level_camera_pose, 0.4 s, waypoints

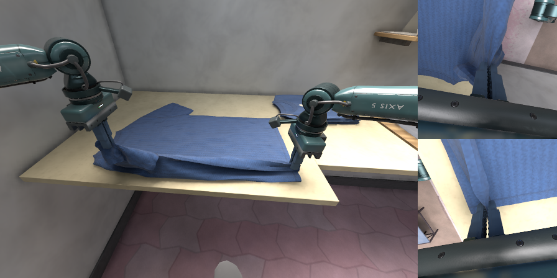R 257 363 362, 1 100 0, 9 0 100, 5. L -268 274 352, 1 100 0, -9 0 -100, 3. Base. Head 5 37. Camera 1189, 0 60 80, 100 0 0
R564591340501600500509500600005 L433568338501600500491500400003 B500500500 E500500

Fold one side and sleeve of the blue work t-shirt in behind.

R564592341501600500509500600007 L434569348501600500491500400000
